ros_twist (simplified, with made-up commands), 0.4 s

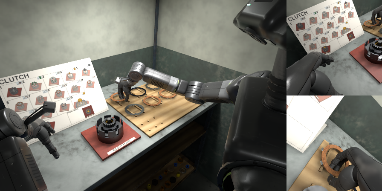R 643 -330 796, -4 2 -100, 94 -33 -5, 16, tips 15 31 124, 24 61 125, 6 62 125, -9 40 59, -21 40 53. L 593 147 901, -17 -30 -94, -87 49 0, 96, tips 15 12 123, 21 -106 124, 4 -106 125, -13 -107 122, -28 -104 102. Base. Camera 132 371 1349, 41 -74 -52, -87 -50 2

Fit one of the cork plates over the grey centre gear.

right_twist: {linear: {x: -0.001, y: 0.000, z: 0.012}, angular: {x: 0.00, y: 0.00, z: 0.00}}
right_gripper: {position: 0.001}
right_thumb: {thumb_x: 0.000, thumb_y: 0.000, thumb_z: 0.000}
right_index: {index_x: 0.000, index_y: 0.000, index_z: 0.000}
right_middle: {middle_x: 0.000, middle_y: 0.000, middle_z: 0.000}
right_ring: {ring_x: -0.001, ring_y: 0.002, ring_z: -0.002}
right_little: {little_x: -0.001, little_y: 0.002, little_z: -0.002}
left_twist: {linear: {x: 0.000, y: 0.000, z: 0.000}, angular: {x: 0.00, y: 0.00, z: 0.00}}
left_gripper: {position: 0.096}
left_thumb: {thumb_x: 0.000, thumb_y: 0.000, thumb_z: 0.000}
left_index: {index_x: 0.000, index_y: 0.000, index_z: 0.000}
left_middle: {middle_x: 0.000, middle_y: 0.000, middle_z: 0.000}
left_ring: {ring_x: 0.000, ring_y: 0.000, ring_z: 0.000}
left_little: {little_x: 0.000, little_y: 0.000, little_z: 0.000}
cmd_vel: {linear: {x: 0.000, y: 0.000}, angular: {z: 0.000}}
